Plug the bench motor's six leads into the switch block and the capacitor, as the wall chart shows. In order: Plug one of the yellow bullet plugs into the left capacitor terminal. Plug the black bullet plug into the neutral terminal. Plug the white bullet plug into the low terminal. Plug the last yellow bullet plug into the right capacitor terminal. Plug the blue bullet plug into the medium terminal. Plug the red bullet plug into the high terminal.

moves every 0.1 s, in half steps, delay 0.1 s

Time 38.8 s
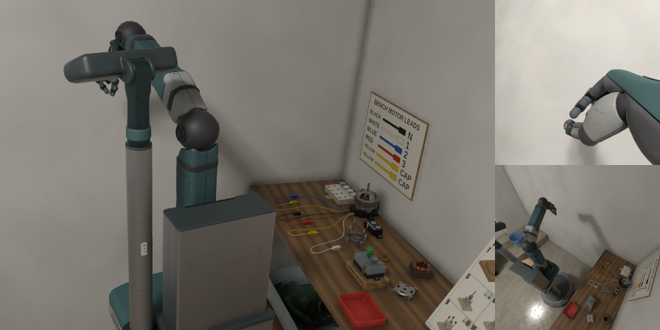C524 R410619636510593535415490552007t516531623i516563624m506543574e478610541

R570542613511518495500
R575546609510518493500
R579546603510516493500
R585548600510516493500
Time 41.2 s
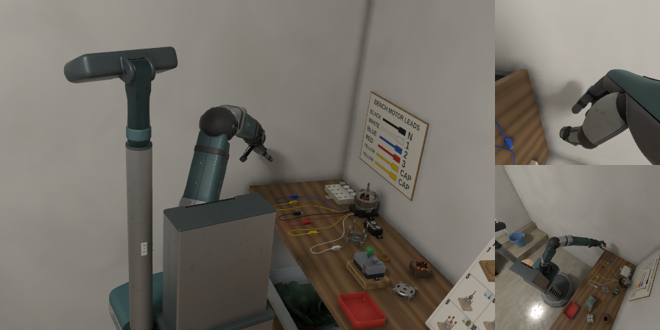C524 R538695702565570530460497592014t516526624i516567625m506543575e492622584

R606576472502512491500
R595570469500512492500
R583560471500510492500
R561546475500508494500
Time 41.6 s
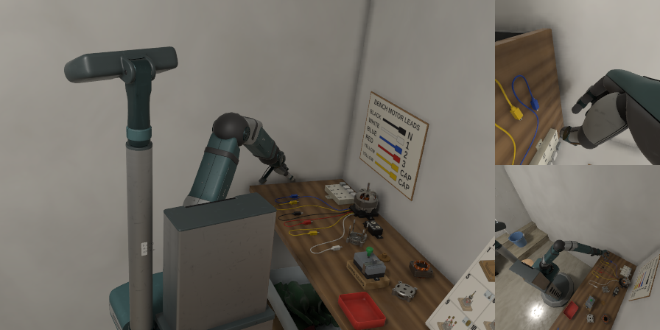C524 R559710696571566525468499595014t516526624i516567625m506543575e500627589

R542532481501506496500
R522516489
R507504496499500498500
hold
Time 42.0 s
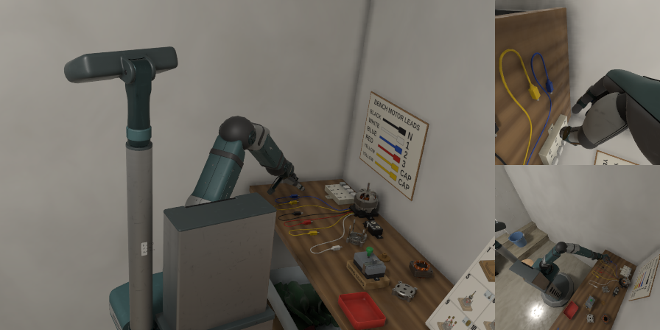C524 R564715693573564523470500595014t516526624i516567625m506543575e502629590

hold
R495514506
R491532513500498500500
R487548519498496501500
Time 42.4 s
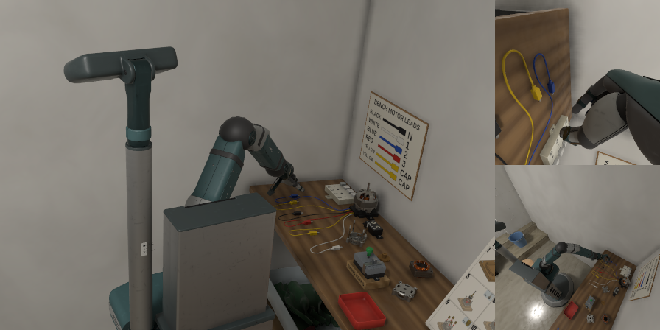C524 R564718694573564523470500595014t516526624i516567625m506543575e503631592

R484556522499496498500
R483556520499496498500
R486550517500496500500
R492540509
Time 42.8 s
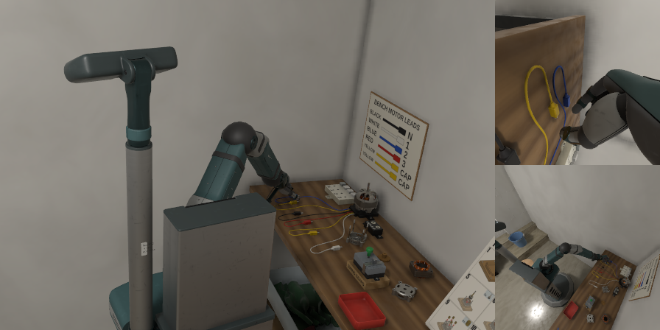C524 R561730699573564525467501594014t516526624i516567625m506543575e504637598

R497528503
R498514501
hold
hold
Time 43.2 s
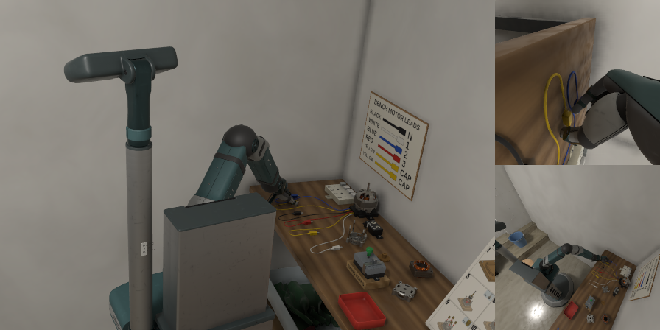C524 R560733699572564525466501594014t516526624i516567625m506543575e505639600

hold
R498504501t500505500i500496500
R498508501
R499508502
R500504500t500503499m500500499
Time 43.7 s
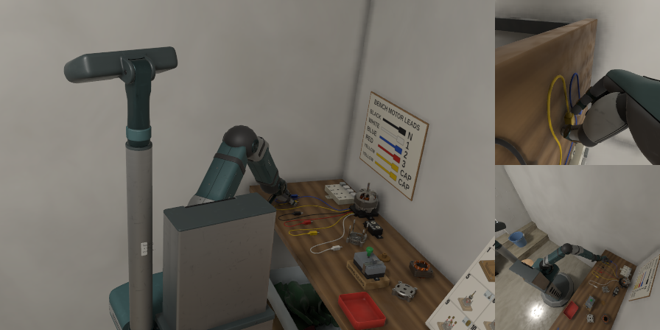C524 R560735699572564526466501594009t515530624i516564625m506543575e505639600

R500502500t501509498i501492498m500500497
Rt501514496i502487496
Rt501507498i501493498m500500497
Rt500505499i500495499m500500497
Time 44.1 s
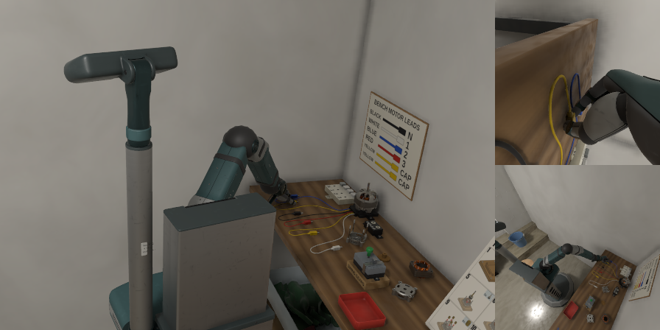C524 R560735699572564526466500594000t516536623i516559624m506543572e505639600

Rt501506498i501493498m500500497
Rt500504499i500496499m500500497
Rm500500497
Ri501495498m500500497
Ri501496499m500500497
R502498499t501505499i501494499m500500497
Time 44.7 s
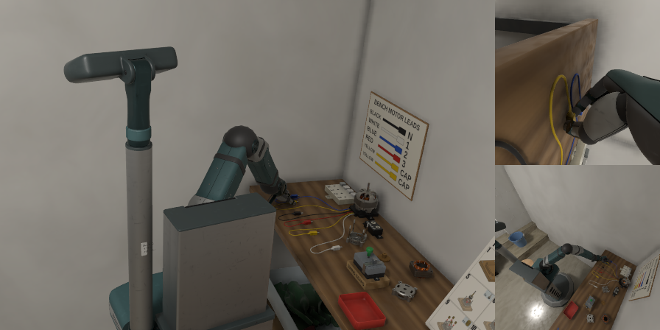C524 R560735699572564526466500594000t515536623i516559624m507544567e505639600

R507482496502506508500m500500497
R514462490507514515500i501494498m500501498
R527448479512524526500t500507498i501493498
R543444468515534535500m500501499
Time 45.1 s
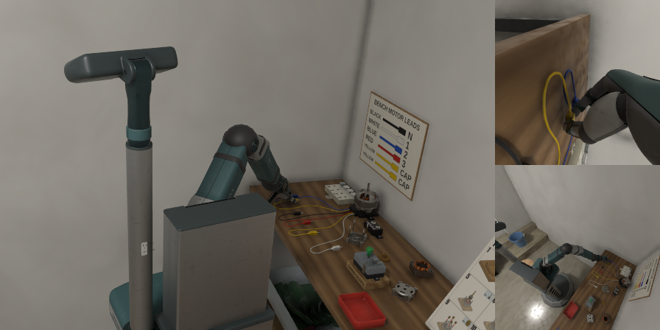C524 R562730698569569523473495596001t516536623i516559625m507544563e505636597

R554456458519540540500
R563470452521544542500
R566476449524546543500
R566478449524548543500
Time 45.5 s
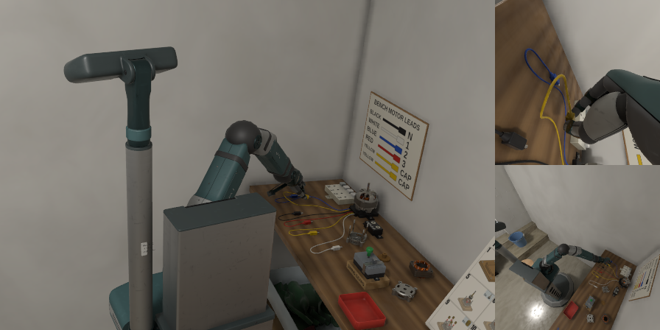C524 R573722688551585516508477597001t515536623i516559625m507545563e508631590

R566480449525548541500
R567482446527548540500
R567482444526548538500
R567480444528548537500
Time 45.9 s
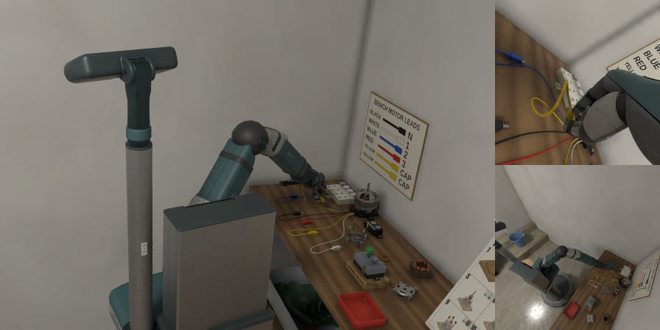C524 R586718677529594519549469581001t515536623i516559625m507545563e512629584

R565480445530548537500
R564482443529548535500
R566484442529548535500
R566484442531548534500
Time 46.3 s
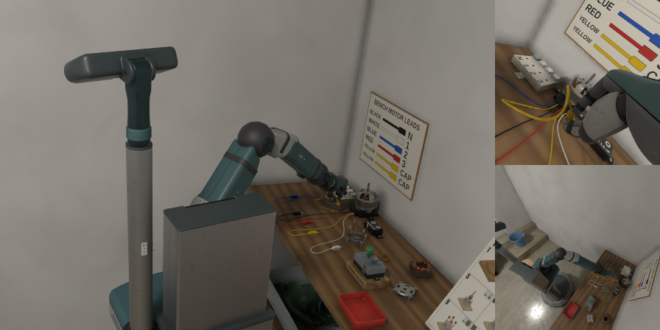C524 R599714666512594533582472550001t515536623i516559625m507545563e516628578

R564484443533550532500
R562484442533548532500
R558484445532546528500
R553486448530542524500
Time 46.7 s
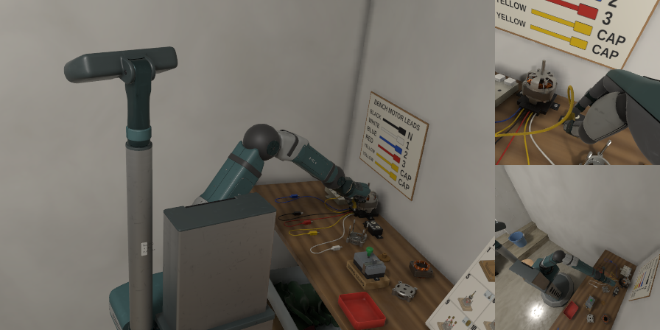C524 R611710655505585552599487511001t515536623i516559625m507545563e520628574

R540490461522532518500
R529494472516522512500
R516498485508512506500
hold
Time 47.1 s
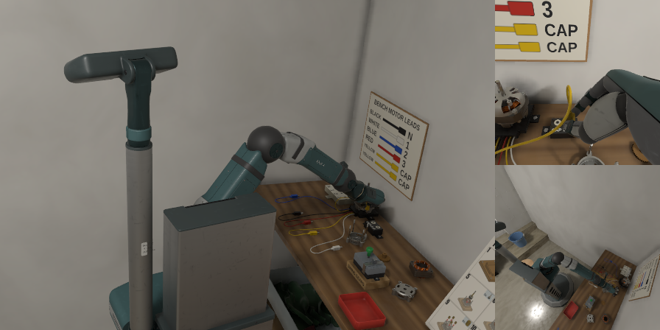C524 R619708648508577564599500488001t515536623i516559625m507545563e522629572

hold
R499500498
R502502501
R510512514501500502500t502507499
R521526527499500504500
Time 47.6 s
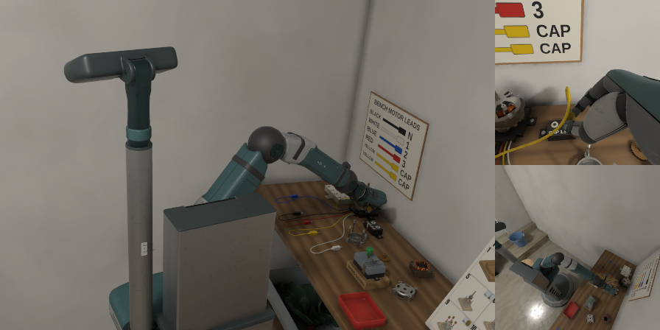C524 R620708648508577564599500488001t515536623i516559625m507545563e523630573

R531540541500500506500
R537546547502502506500
R533544540502502506500t501509497i501490497
R523540528t501511496i502488496
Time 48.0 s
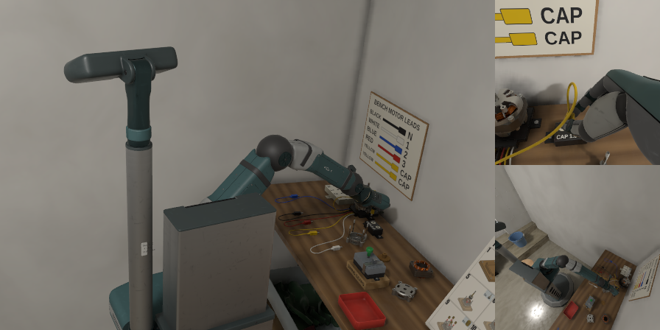C524 R627717657504577564599505487001t516536624i516559625m507545563e531640579

R516532518501500502500t500509497i501491497
R509526510t500508497
R503514503
hold
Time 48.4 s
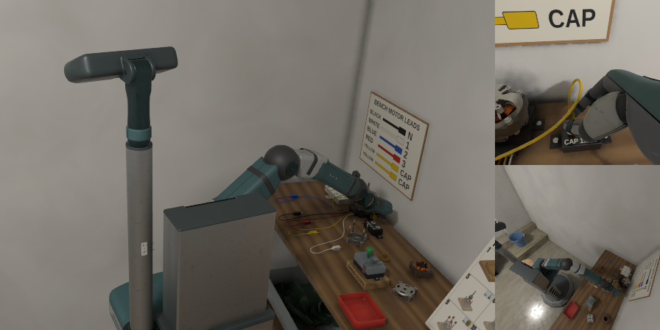C524 R630724660503577564599507487000t516536624i516559625m507545563e534645582

Rt501508498
hold
hold
R500500500499498496500
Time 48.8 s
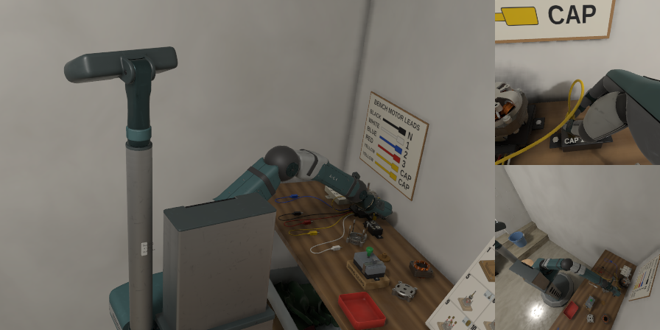C524 R630724660503577564599506487001t516536624i516558625m507545563e534645582

R500502500500496492500
R500506500
R500508500
R498510501
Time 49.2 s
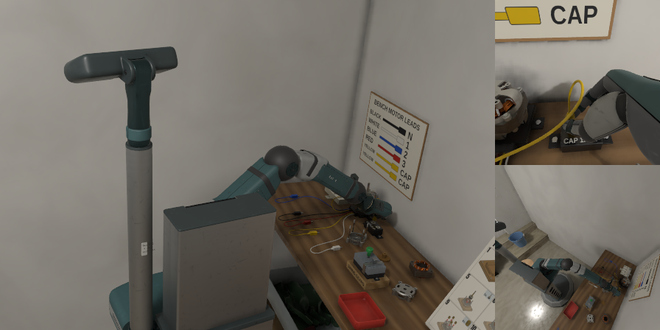C524 R630724660505577564599503489001t516536624i516558625m507545563e534646582

R498512501t500509497
R498516501t500512496i502489496
R498518501t500514495i502487496
R498518501t500515495i503485495
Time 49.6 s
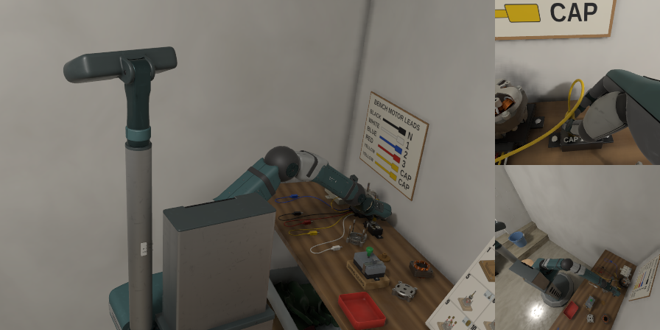C524 R630726660505576564599502489000t517536624i516558625m507545563e534646582

Rt500517494i503483494
Rt500519493i503481492
hold
R500512500496498501500t499518493i503482493
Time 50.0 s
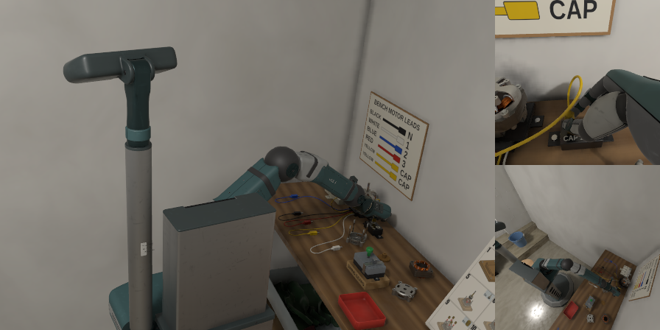C524 R630726660505576565599502489000t517537624i516558625m507545563e534646582

R501508502490494501500t499516493i503483493
R501506502481488499500t499516494i503484494
R501504504472478496500t499515494i502485494
R503504503465470494500
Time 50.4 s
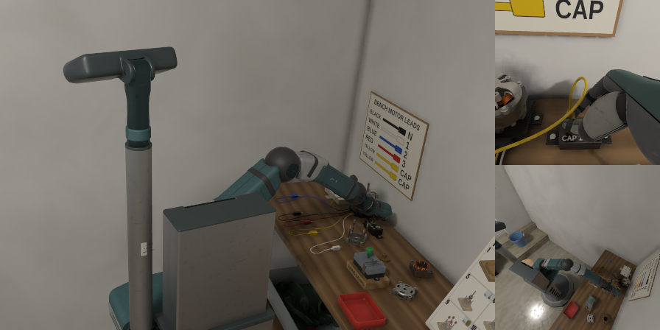C524 R630726660502582557600501496000t517537624i516558625m507545563e535647583

R504504505460462491500
R502504506459458487500t499514495
R502506506464460486500
R501506504471466488500
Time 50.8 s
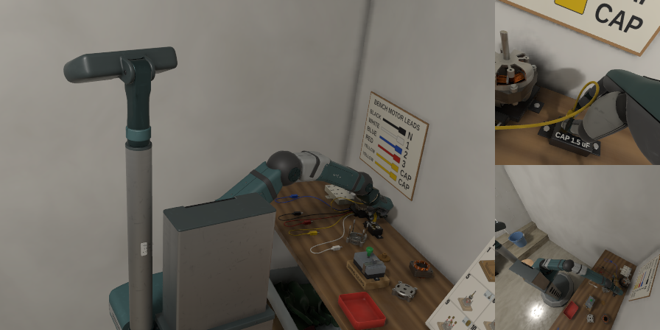C524 R630726660497595532597495524000t518537624i517558625m507545563e537651585

R501506502483480493500
R500508500493492498500i501486495
hold
R501508498
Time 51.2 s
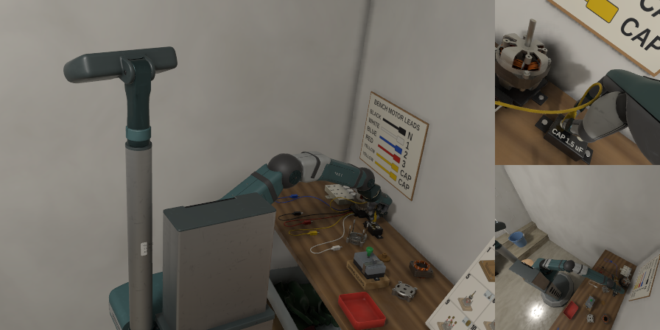C524 R630726661498598522593494536000t518537624i516558625m507545563e537653586

Rt499517494i503483493
R501510498t501526488i505474487m500500501
R499512498t501527487i505472486
R499518498
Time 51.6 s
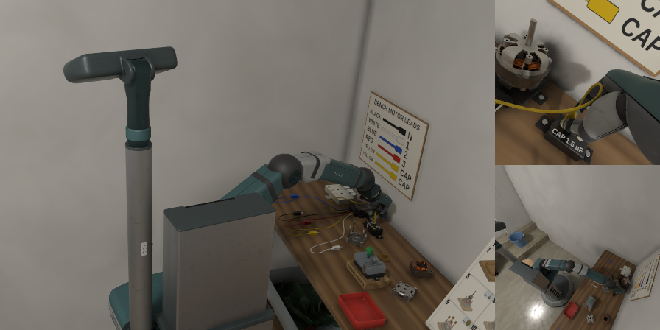C524 R630726661498598522593494536000t518538623i516558625m507545563e537653586

R502524499i505472486
R502528499
R499534498
R499538498
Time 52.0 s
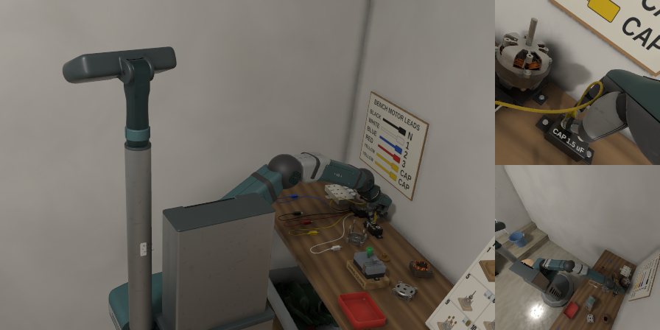C524 R630726661499597523593493536000t518538623i516558625m507545563e537653586

R499540498
R501542498
hold
hold
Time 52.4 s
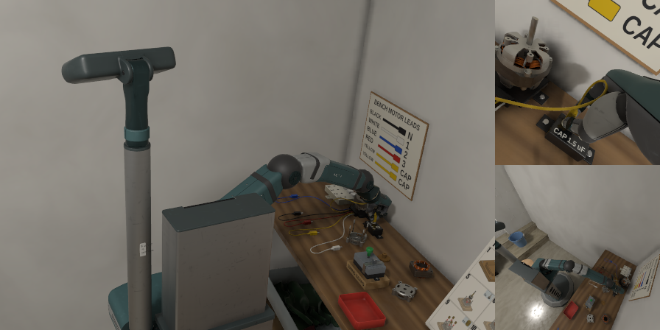C524 R630727661499597523593492536000t518539622i516559625m507545563e537653586

hold
R500520500
R500506500t500525489i505472487m500500499
R502504499t500518493i504479491m500500502
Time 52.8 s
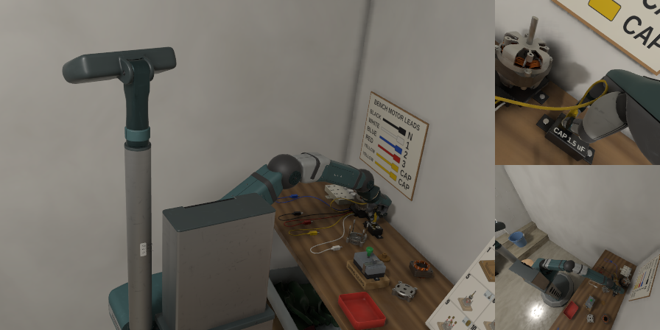C524 R630726661498598522593494536000t518539623i516559625m507545563e537653586

Rt498503499i501493497m500499505
Rt497493501i498504500m499500508
Rt497491501i497505500
R499506498t497491501i497505500m500500503
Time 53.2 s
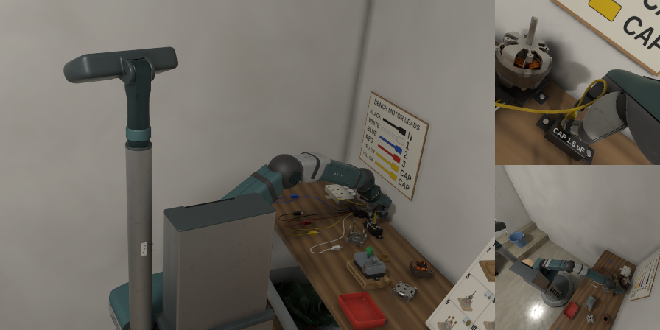C524 R630727661498598522593494536004t516533624i516562625m506544570e537653586

Rt499495501i499503500m500500502
Rt499499500i499501500m500500502
Rt500501500m500500502
hold
Rm500500501
R500498500498498501500m500499501
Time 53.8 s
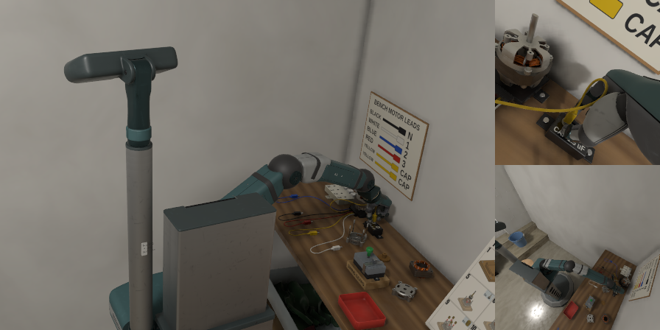C524 R630727661498598521593494536010t515530624i515565625m506544573e537653586

R499496504492492500500i500499500
R500492506487486500500
R500492506485484500500
R500492506486486502500
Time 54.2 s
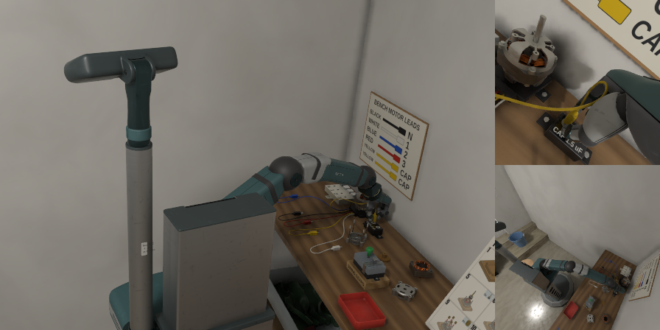C524 R630726661496599513590498545009t515530624i515564625m506543574e538656587

R499496504
hold
R498498501500498500500
hold
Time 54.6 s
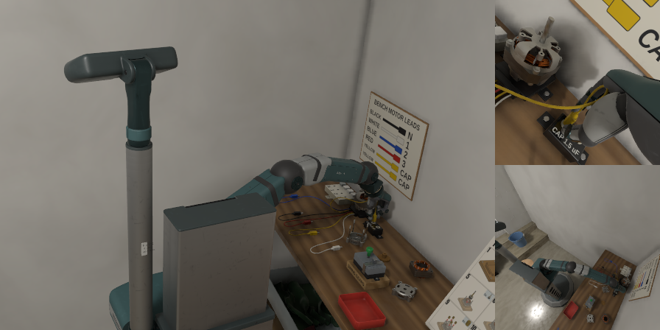C524 R630725662495599509588500548009t515530624i515564625m506543574e539658588

R500500500500500500500t501505499i501494499
Rt500504500i500496500
Ri500496500
Rt500502501i500497501
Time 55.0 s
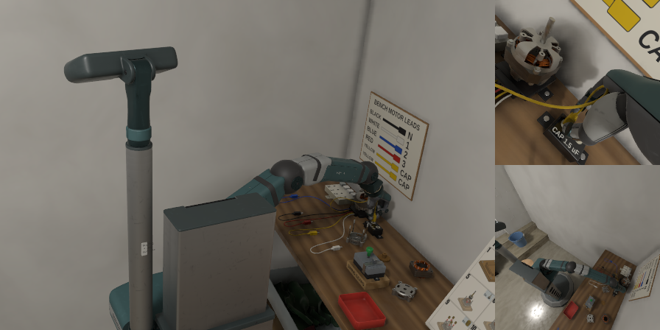C524 R630725662495599509588500548003t515533624i516560625m506543574e539658588

Rt500503500i500496500
Rt500504500i500500499
Ri501495499
Rt501511496i502487496m500500498
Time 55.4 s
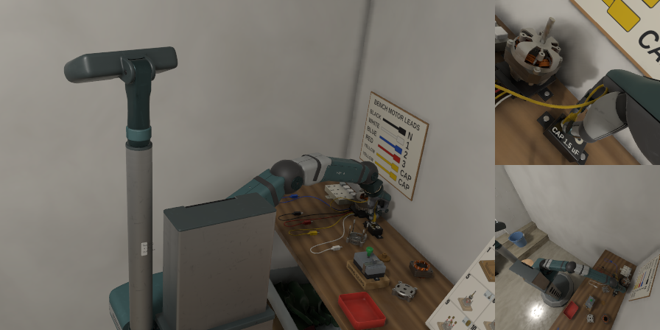C524 R630725662495599509588500548001t515535625i516559625m506543574e539658588

Rt502518493i504480493m500500497
Rt502521492i504478491m500500497
Rm500500497
Rm500500497
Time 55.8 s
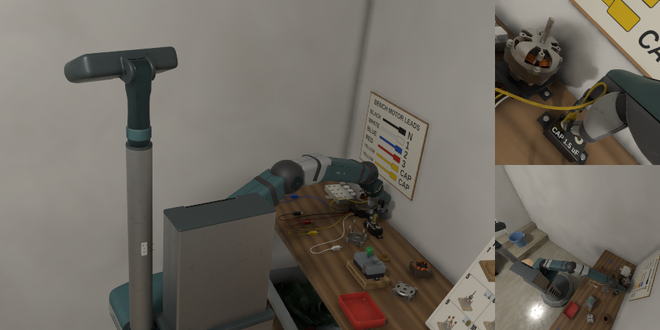C524 R630725662495599509588500548000t514536624i516557626m506543571e539658588

Rm500500497
Rm500500497
R499502498501502502500t504524491i505475489m500500497
R501504496506512506500t505528487i506471485m500500497
R503506495511522509500t505529487i506470485m500500497
